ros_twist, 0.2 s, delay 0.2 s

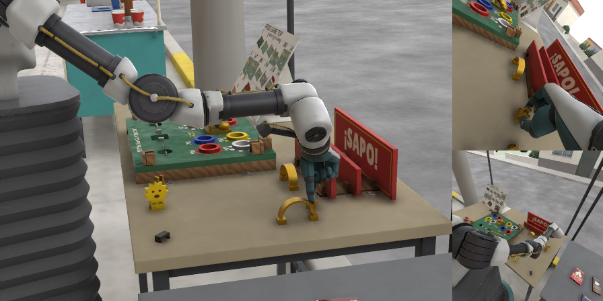R 576 -364 33, 0 0 -100, 69 73 0, 6, tips 15 31 124, 16 61 125, 6 43 72, -10 40 63, -21 39 57. Base. Camera -196 -1536 600, 41 86 -31, 89 -45 -4

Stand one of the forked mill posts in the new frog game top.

twist: {linear: {x: -0.014, y: 0.025, z: 0.154}, angular: {x: 0.01, y: 0.00, z: -0.17}}
gripper: {position: 0.000}
thumb: {thumb_x: 0.000, thumb_y: 0.000, thumb_z: 0.000}
index: {index_x: 0.000, index_y: 0.000, index_z: 0.000}
middle: {middle_x: 0.000, middle_y: 0.001, middle_z: -0.009}
ring: {ring_x: 0.000, ring_y: 0.000, ring_z: -0.007}
little: {little_x: -0.003, little_y: -0.002, little_z: -0.006}
cmd_vel: {linear: {x: 0.000, y: 0.000}, angular: {z: 0.00}}
